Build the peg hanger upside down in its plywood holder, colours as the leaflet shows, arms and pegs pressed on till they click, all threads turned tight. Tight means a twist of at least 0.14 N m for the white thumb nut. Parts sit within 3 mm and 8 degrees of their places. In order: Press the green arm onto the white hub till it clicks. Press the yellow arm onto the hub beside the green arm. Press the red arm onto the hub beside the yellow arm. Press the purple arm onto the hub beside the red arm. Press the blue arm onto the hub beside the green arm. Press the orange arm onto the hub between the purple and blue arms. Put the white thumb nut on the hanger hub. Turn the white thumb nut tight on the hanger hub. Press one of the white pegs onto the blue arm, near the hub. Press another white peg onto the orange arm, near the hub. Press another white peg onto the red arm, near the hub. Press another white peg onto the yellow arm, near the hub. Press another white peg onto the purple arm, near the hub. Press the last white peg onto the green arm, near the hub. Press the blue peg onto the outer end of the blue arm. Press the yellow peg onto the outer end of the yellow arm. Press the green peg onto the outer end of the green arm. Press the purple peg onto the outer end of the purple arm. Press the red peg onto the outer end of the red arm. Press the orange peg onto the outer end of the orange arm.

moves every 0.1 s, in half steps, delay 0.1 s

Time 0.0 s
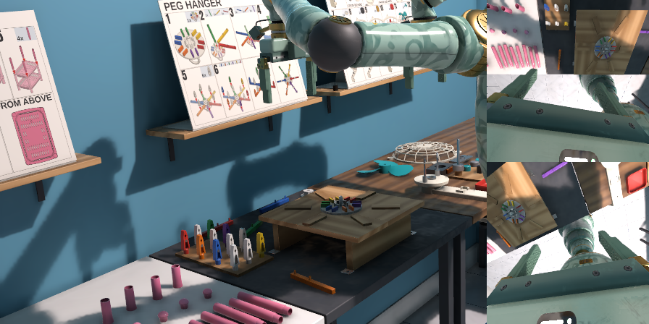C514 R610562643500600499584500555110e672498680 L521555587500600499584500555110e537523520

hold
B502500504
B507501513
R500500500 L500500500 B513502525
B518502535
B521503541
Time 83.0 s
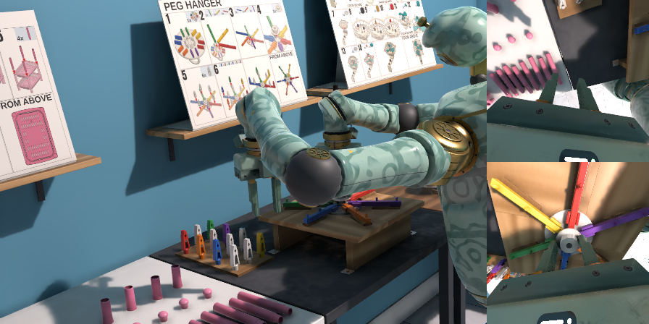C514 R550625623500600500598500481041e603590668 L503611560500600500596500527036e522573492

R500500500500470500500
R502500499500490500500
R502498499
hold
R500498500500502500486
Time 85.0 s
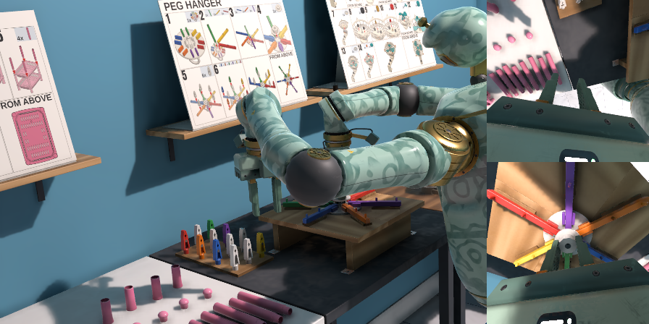C514 R550625623500600500482500402030e604572671 L503611560500600500596500527036e522573492

R500502500500608500500
R500502500500608500500
R500502500500606500500
R500504500500606500500
R500504500500606500500
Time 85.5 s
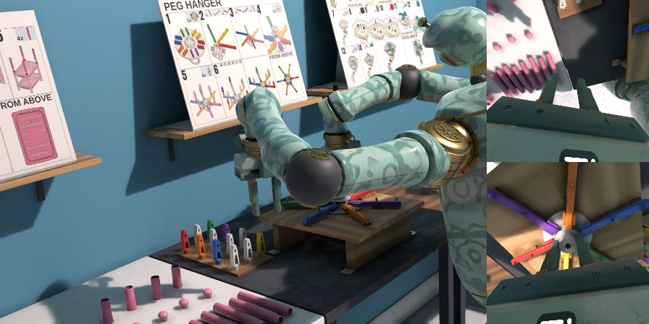C514 R550625623500600500407500464030e605561669 L503611560500600500596500527036e522573492

R502504499500606500500
R502504499500606500500
R502504499500606500500
R502506499500606500500
R503506501500606500500
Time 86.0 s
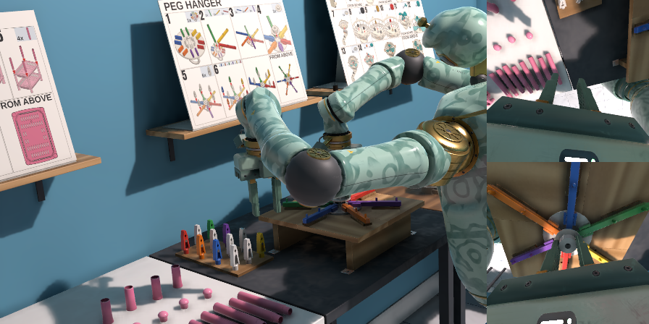C514 R550624623500600500420500560030e606550664 L503611560500600500596500527036e522573492

R503506501500606500500
R503506501500606500500e500482485
R502506499500606500500e501496497
R502506499500606500500e501502502
R502506499500608500500e501502502
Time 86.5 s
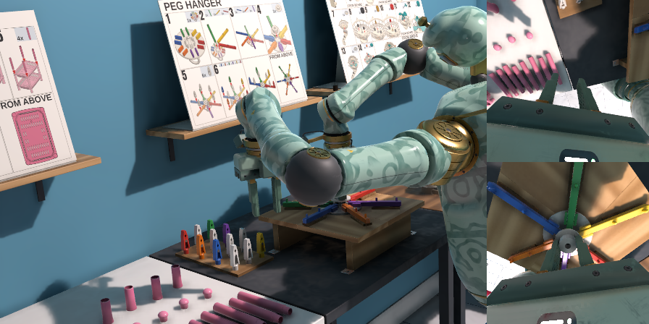C514 R550625623500600500509500600030e606545661 L503611560500600500596500527036e522573492

R502506499500606500500e502498499
R502506499500606500500e501502502
R502506499500608500500e500506504
R502506499500602500500e498510505
R502506499500584500500
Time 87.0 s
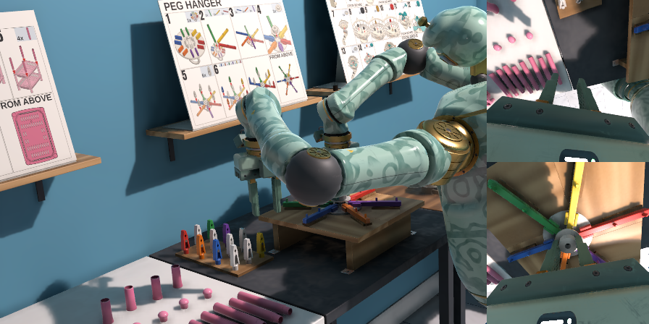C514 R550625624500600500589500545029e606546661 L503611560500600500596500527036e522573492

R502506499500560500500
R502506499500532500500
hold
hold
R502506499500498500511
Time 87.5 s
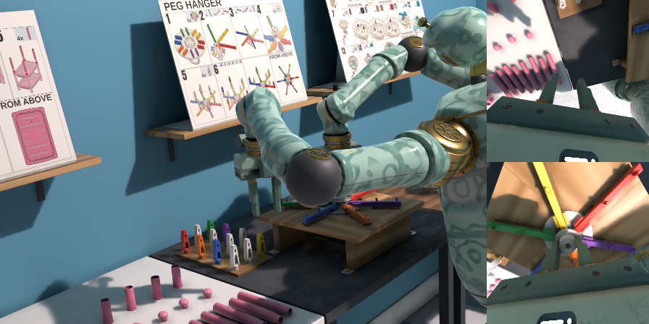C514 R550625624500600500598500518029e607544659 L503611560500600500596500527036e522573492

hold
hold
hold
R502502499500496500500
R502502499500478500500
R502500499500454500500
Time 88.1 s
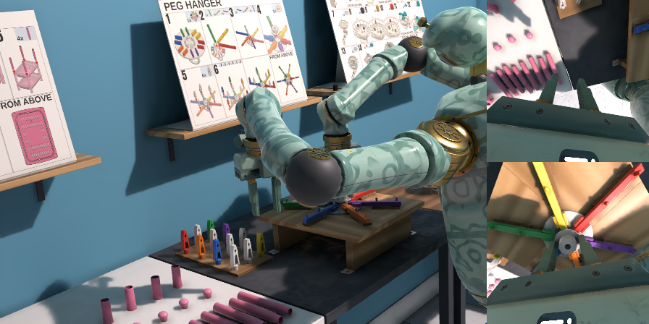C514 R550625624500600500598500520040e606544660 L503611560500600500596500527036e522573492

R502500499500426500500
R502500499500404500500
R500500500500396500500
R500500500500396500500
R500500500500398500500
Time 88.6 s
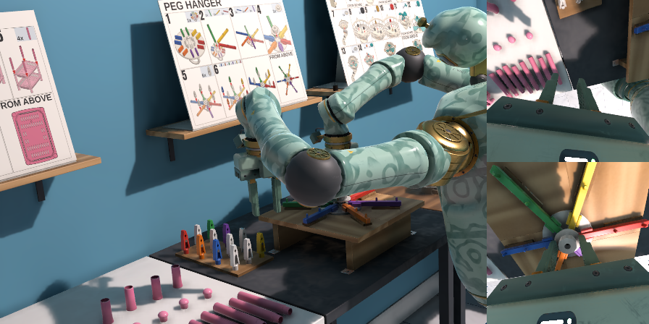C514 R550625624500600500554500584040e606554666 L503611560500600500596500527036e522573492

R499500498501398502500
R499498498501398502500
R500498500502398499500
R502500499502396499500
R502500499500396500500
